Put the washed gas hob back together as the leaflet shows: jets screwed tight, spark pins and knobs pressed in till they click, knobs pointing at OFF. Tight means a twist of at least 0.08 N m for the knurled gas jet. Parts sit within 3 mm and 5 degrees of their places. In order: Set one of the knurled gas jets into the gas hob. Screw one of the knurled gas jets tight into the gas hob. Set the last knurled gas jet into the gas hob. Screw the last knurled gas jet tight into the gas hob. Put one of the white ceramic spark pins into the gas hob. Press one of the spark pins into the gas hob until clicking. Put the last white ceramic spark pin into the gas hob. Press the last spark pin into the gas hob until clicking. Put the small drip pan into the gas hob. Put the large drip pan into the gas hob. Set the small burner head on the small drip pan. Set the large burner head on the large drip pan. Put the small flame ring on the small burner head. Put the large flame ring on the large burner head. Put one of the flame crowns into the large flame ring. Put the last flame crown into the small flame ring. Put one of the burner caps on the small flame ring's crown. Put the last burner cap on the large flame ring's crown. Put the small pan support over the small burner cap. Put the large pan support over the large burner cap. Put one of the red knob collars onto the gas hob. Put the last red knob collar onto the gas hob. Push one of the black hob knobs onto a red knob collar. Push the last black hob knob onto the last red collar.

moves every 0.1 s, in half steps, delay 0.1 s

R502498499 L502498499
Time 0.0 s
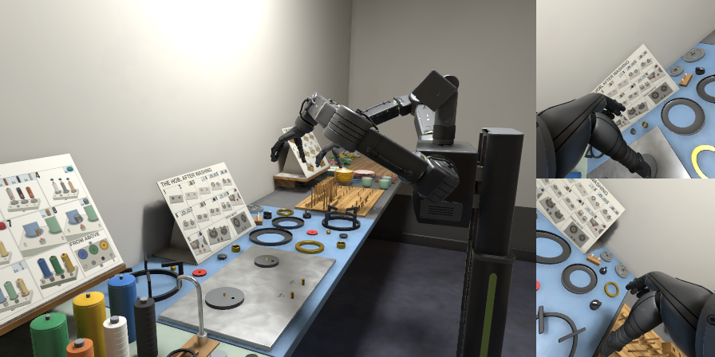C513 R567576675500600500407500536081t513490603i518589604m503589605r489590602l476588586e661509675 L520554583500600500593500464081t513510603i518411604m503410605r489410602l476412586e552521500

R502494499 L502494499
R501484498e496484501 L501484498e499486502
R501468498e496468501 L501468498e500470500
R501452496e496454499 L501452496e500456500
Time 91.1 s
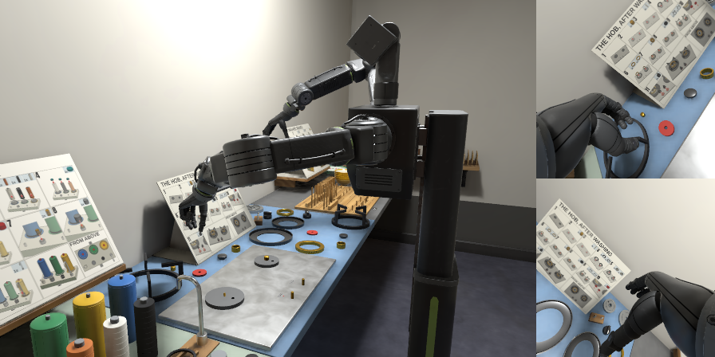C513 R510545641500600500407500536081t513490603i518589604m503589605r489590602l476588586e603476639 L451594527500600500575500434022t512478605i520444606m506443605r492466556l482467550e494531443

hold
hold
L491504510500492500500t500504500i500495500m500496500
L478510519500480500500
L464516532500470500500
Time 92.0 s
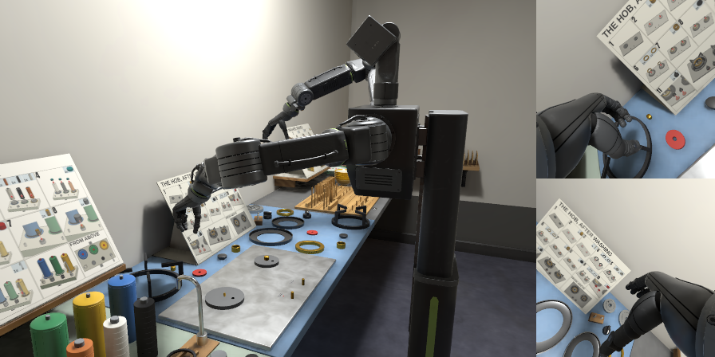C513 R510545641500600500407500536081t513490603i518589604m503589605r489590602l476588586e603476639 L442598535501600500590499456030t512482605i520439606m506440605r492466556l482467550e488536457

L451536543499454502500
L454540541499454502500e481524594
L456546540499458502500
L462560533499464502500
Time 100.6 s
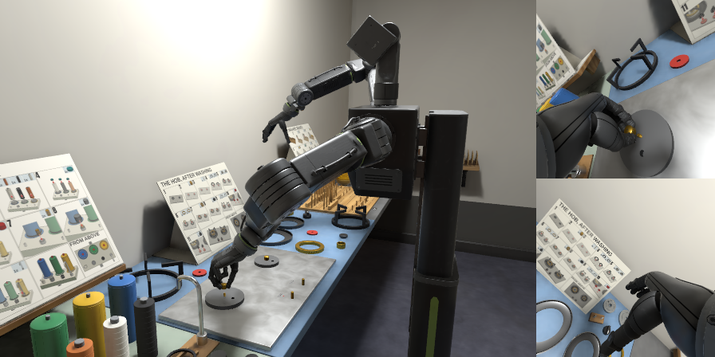C513 R510545641500600500407500536081t513490603i518589604m503589605r489590602l476588586e603476639 L473622496497600501600503499007t511470605i521451606m505450605r492464547l482465542e507542429

hold
hold
Lt502488496i497508496
hold
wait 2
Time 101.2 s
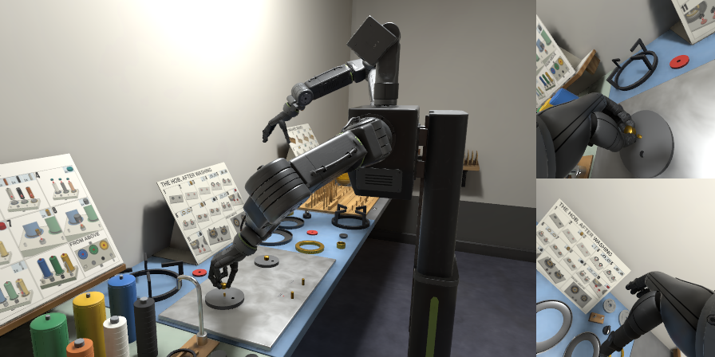C513 R510545641500600500407500536081t513490603i518589604m503589605r489590602l476588586e603476639 L473622496497600501600503499007t511471605i520451605m505450605r492464547l482465542e507542429

hold
hold
L502502499
L502506501
L504510501
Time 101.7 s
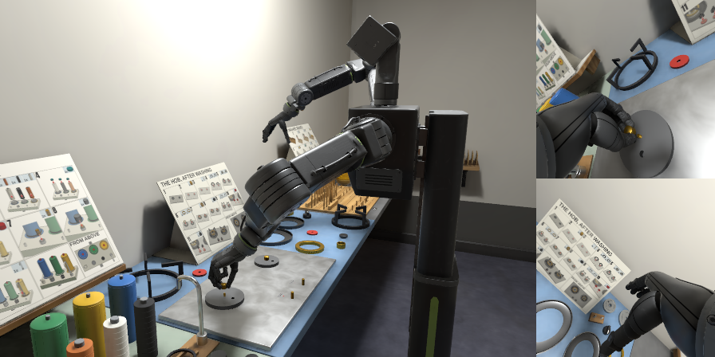C513 R510545641500600500407500536081t513490603i518589604m503589605r489590602l476588586e603476639 L473622496497600501600503499007t511471605i520451605m505450605r492464547l482465542e507542429

L504510501501500498500
L504510501
L502510501
L502510501
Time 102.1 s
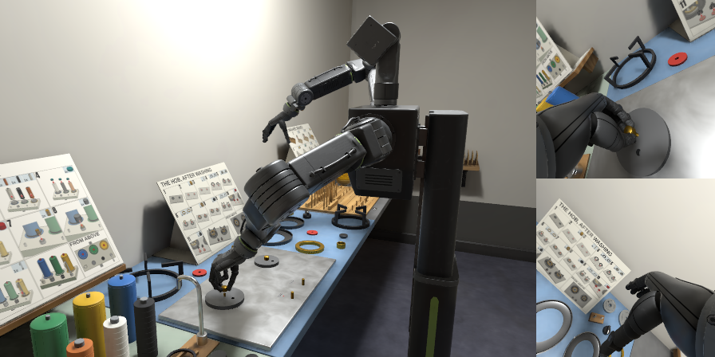C513 R510545641500600500407500536081t513490603i518589604m503589605r489590602l476588586e603476639 L474624496498600501600502499007t511471605i520451605m505450605r492464547l482465542e507543429

L502512501
L502512501
L502512499
L502508499
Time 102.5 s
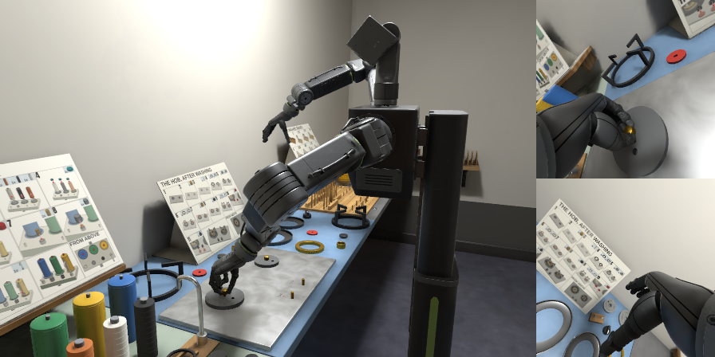C513 R510545641500600500407500536081t513490603i518589604m503589605r489590602l476588586e603476639 L474627496498600501600502499007t511471605i520451605m505450605r492464547l482465542e506545430

hold
L502498499
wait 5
Lt503484494i498510496m500507497
Le510512494
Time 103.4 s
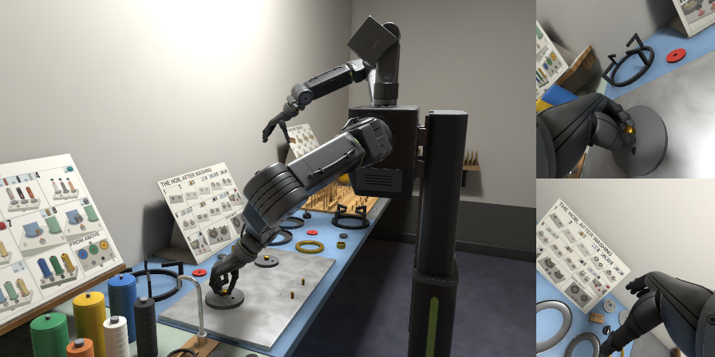C513 R510545641500600500407500536081t513490603i518589604m503589605r489590602l476588586e603476639 L474627496498600501600502499007t511470605i520451605m505450605r492464547l482465542e506545430

Le519524491
Le526532488
Le526530488
L501500498500514500500e525516484
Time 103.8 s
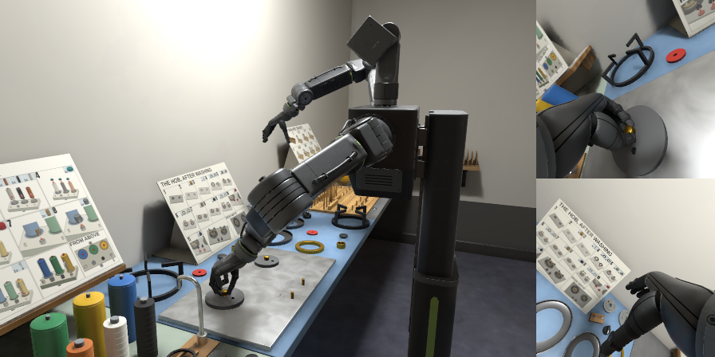C513 R510545641500600500407500536081t513490603i518589604m503589605r489590602l476588586e603476639 L474627496498600501600502499007t511470604i520451605m505450605r492464547l482465542e509548429

L501500498498550499500
L502500499498588501500
L502500499498612501500
L503500497498616499500
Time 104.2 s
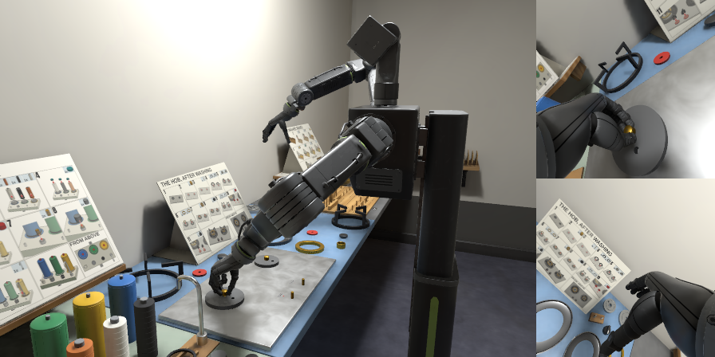C513 R510545641500600500407500536081t513490603i518589604m503589605r489590602l476588586e603476639 L474627496498600500594502465007t512470604i519451605m505451605r492464547l482465542e515545423

L503500497500602500500
L502500499500584500500
L502500499500574500500
L502500499499568502500
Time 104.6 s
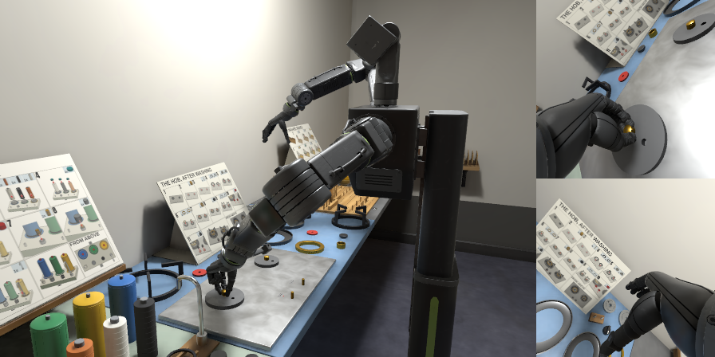C513 R510545641500600500407500536081t513490603i518589604m503589605r489590602l476588586e603476639 L474627496499600500561501421007t512470604i520450605m505450605r492464547l482465542e515541422

L501500498499564502500m500509496
L501500498499560502500
L502500501498562499500
L502500501498578499500
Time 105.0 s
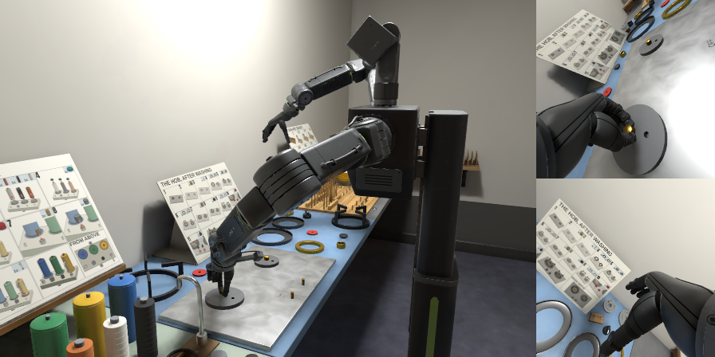C513 R510545641500600500407500536081t513490603i518589604m503589605r489590602l476588586e603476639 L474627495497600500521500402007t513470604i520450605m504450605r492464547l482465542e510538425

L502500501498598499500
L502500501500614500500e456522548
L502500501498620499500t500484494i498511496
L502500501498622499500
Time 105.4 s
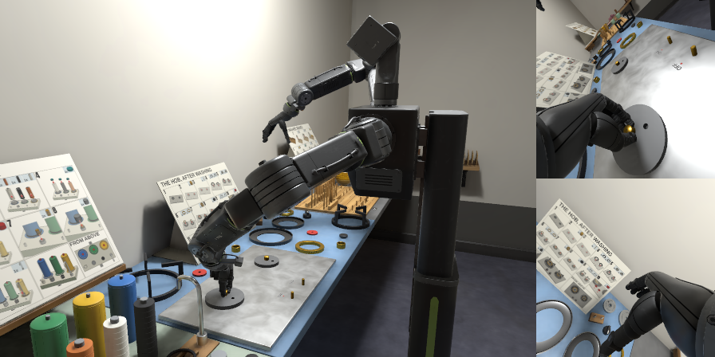C513 R510545640500600500407500536081t513490603i518589604m503589605r489590602l476588586e603476639 L473627495498600501462500408007t513470604i519451605m504451605r492464547l482465542e504542432

L502498501496620501500e444514576
L502498499496588501500
L502498499496548501500i499509497m501507497
hold
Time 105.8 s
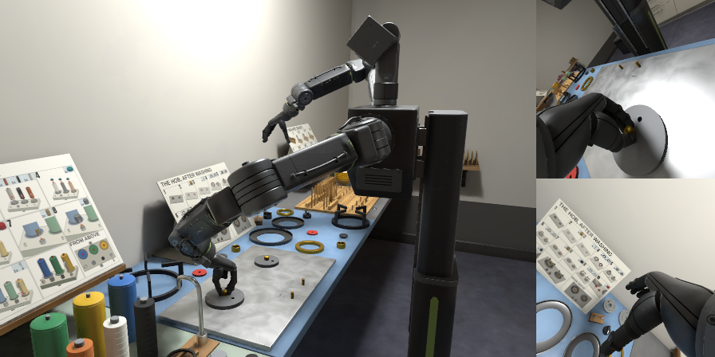C513 R510545641500600500407500536081t513490603i518589604m503589605r489590602l476588586e603476639 L473627496498600501414499448007t512471605i519452605m504451605r492464547l482465542e497544442

hold
L502500499500500500500
hold
hold
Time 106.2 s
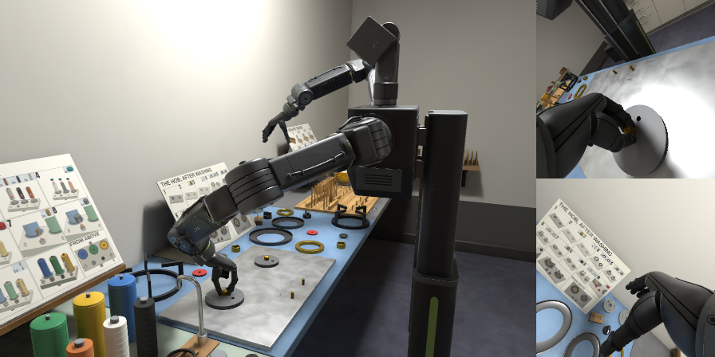C513 R510545641500600500407500536081t513490603i518589604m503589605r489590602l476588586e603476639 L473627496498600501413499452007t511471605i520452605m506451605r492464547l482465542e496544443

Lt501485495i498507498m499505498
Lt501494498i499503499m500502499
Lt500501500i500499500m500499500
L502500499t500501500
Lt500501500i500498500m500498500
Lt500502500i500498500m500498500
Lt500504500i500495500m500495500
Lt501505500i500494500m500494500r500502502l500501501
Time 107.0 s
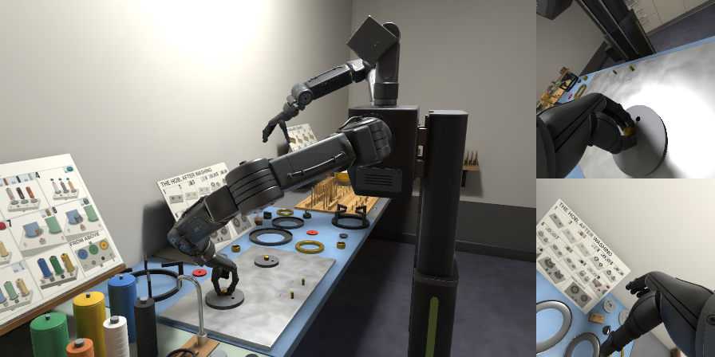C513 R510545641500600500407500536081t513490603i518589604m503589605r489590602l476588586e603476639 L473627496498600501413499451014t511475605i520449605m506447605r492464547l482465542e496544443

Lt501503500m500496500r500502505l500502504
Lt501501500r500501504l501503504
Lt501500500r500500503l501501505
L502498501r500500502
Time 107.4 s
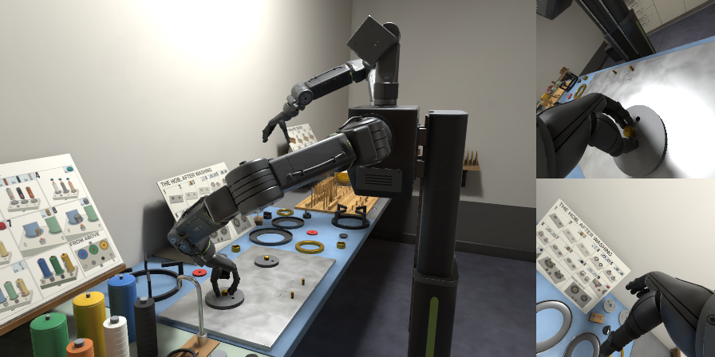C513 R510545641500600500407500536081t513490603i518589604m503589605r489590602l476588586e603476639 L473627496498600501413499451022t512478605i520444605m506443605r492466551l482468547e496544443

L504498501
Lr500500502l500500502
hold
Lr500500502
Lr500500502
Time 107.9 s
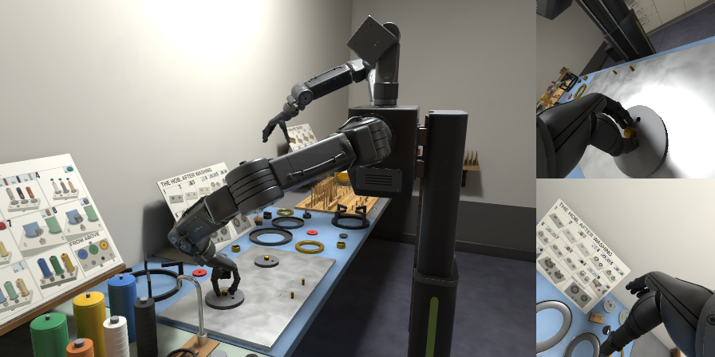C513 R510545641500600500407500536081t513490603i518589604m503589605r489590602l476588586e603476639 L474627496498600501413499451022t512478605i520444605m506443605r492466555l482467550e496544442

hold
L500498500498498499500
L500496500499494498500
L500496500499470496500
L500498500501434498500
L501500498500402500500e538486444
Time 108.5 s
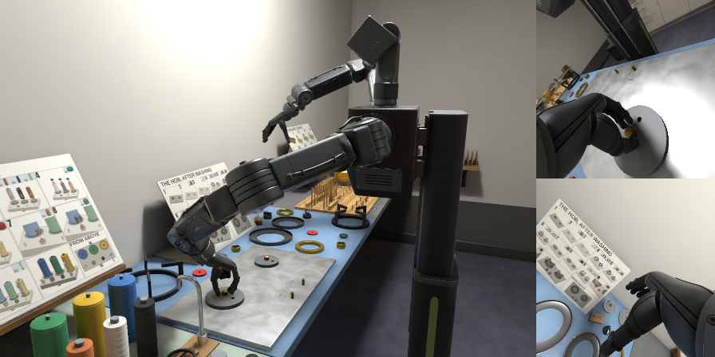C513 R510545641500600500407500536081t513490603i518589604m503589605r489590602l476588586e603476639 L473627496500600500418500442022t512478605i520444605m506443605r492466556l482467550e498544440

L503500497500386500500
L502498499502380501500
L502498499502380501500
L502498499502390501500
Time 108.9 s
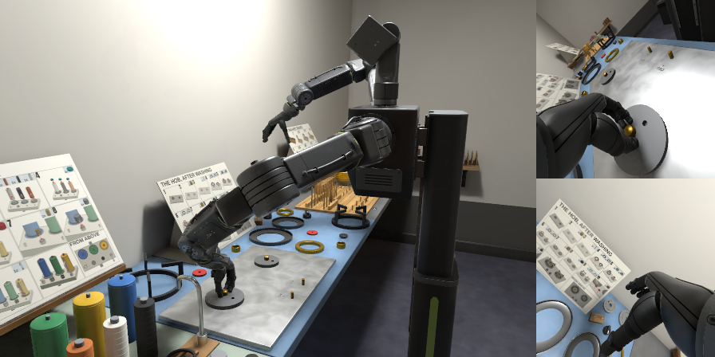C513 R510545640500600500407500536081t513490603i518589604m503589605r489590602l476588586e603476639 L473627496500600499464499407022t512478605i520444605m506443605r492466556l482467550e504541432

L502496501502408501500e524476473
L504496501504422501500
L505498503504432501500e519494482
L507498504502432501500
